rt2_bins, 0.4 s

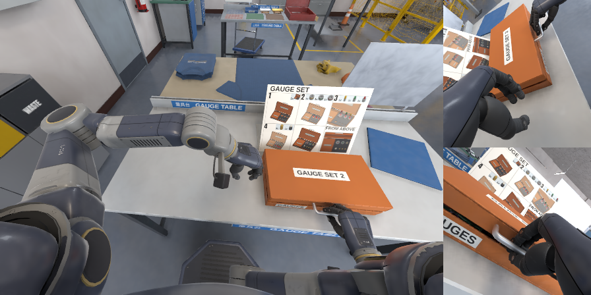R 283 -344 55, 57 -1 -82, 82 0 57, 0, tips 16 45 123, 24 55 126, 6 51 124, -10 43 56, -22 41 51. L 337 -43 178, 0 0 -100, -25 97 0, 26, tips 15 -26 124, 24 -67 125, 6 -68 125, -10 -40 66, -22 -39 60. Base. Head 5 52. Camera 108 7 607, 61 5 -79, 9 -100 0

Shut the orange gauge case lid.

0 128 128 124 128 128 128 255 128 128 128 128 128 128 128 128 128 128 128 128 128 128 128 128 128 128 128 128 128 185 128 128 128 128 128 128 128 128 128 128 128 128 128 128 128 128 128 128 128 128
